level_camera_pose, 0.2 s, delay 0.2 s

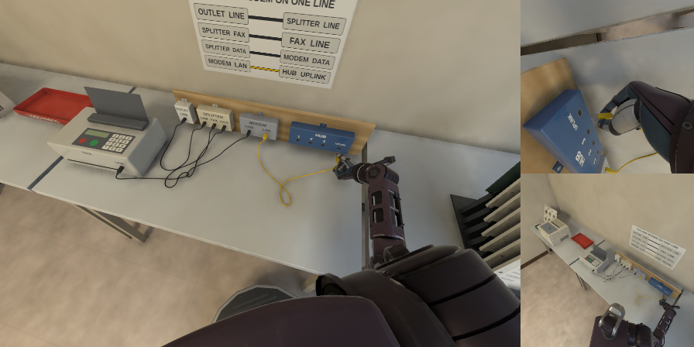R 283 594 479, -39 9 91, 5 100 -7, 0, tips 11 29 104, 14 47 106, 6 37 55, -8 35 49, -18 34 45. Base. Head -19 55. Camera 655, 0 82 57, 100 0 0
R571649370461509591505600493000t500500500i500500500m500500500r500500500l500500500 B500500500 E500500

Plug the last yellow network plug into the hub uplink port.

R571642362460520589532595493000t503508498i501491497l500501500
